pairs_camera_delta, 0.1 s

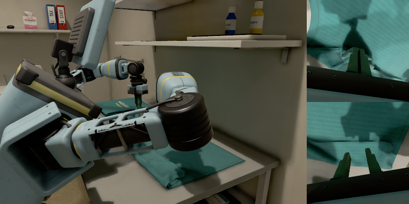R 53 133 803, -1 93 36, 75 24 -62, 34. L -79 27 1166, 6 98 19, 76 8 -65, 3. Base. Camera 1236, 0 -96 -27

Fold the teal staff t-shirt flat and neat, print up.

R: position x=+12 y=+22 z=-26 rotation rx=-4.4 ry=+6.0 rz=+4.5 | L: position x=-3 y=-5 z=-4 rotation rx=+2.0 ry=+2.3 rz=+1.9 grip=+1
